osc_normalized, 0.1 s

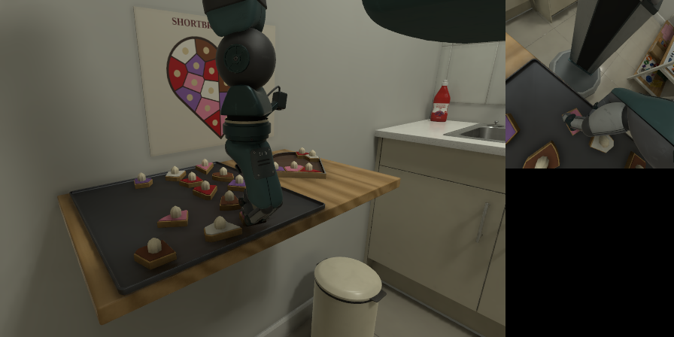R 337 115 24, 59 -10 -80, -79 14 -60, 0, tips 55 35 119, 20 44 118, 5 40 64. Base. Camera 26 406 234, 68 -68 -30, -71 -71 -1

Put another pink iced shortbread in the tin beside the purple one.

[0.000, 0.000, 0.000, 0.000, 0.000, 0.000, 1.00, 0.000, 0.000, 0.000, 0.000, 0.000, 0.000, 0.000, 0.000, 0.000, 0.000, 0.000, 0.000]
